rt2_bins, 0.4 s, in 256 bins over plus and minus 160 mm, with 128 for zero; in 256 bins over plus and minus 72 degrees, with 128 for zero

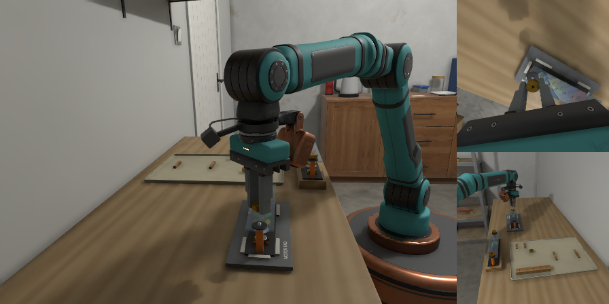R 765 547 912, 0 0 -100, 43 -90 0, 24. Camera 871 1058 1160, -10 -96 -27, -99 12 -5

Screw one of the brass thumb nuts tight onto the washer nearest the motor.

0 128 129 123 128 128 128 254
